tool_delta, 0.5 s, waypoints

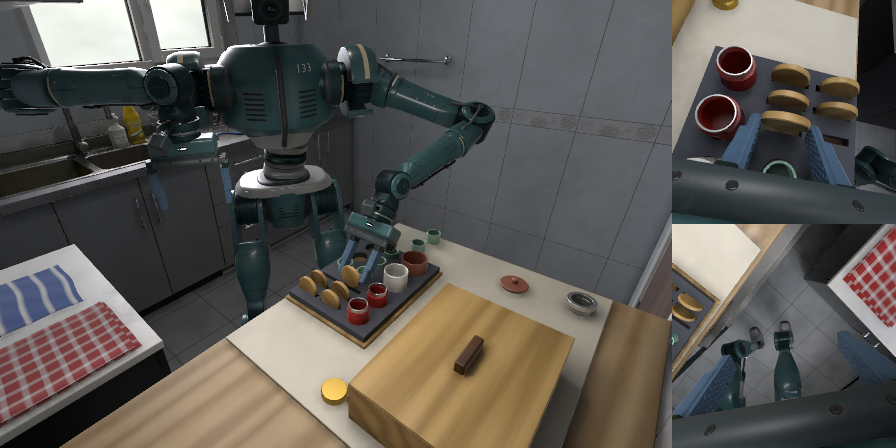R -277 288 636, 0 100 0, -98 0 -22, 110. L 27 467 631, -43 77 -48, -75 0 67, 48. Base. Camera 534, -1 48 88, 100 3 0

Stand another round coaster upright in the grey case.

L492500510501500499494 B500500500
